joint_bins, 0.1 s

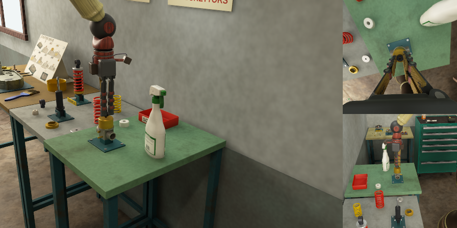R joints 1 33 25 84 0 37 -171, 658 -8 135, 1 0 -100, -17 -99 0, 19. Torso joints 264. Camera 140 -963 539, 61 71 -36, 77 -64 5

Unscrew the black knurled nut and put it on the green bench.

128 125 127 129 128 130 128 19 128
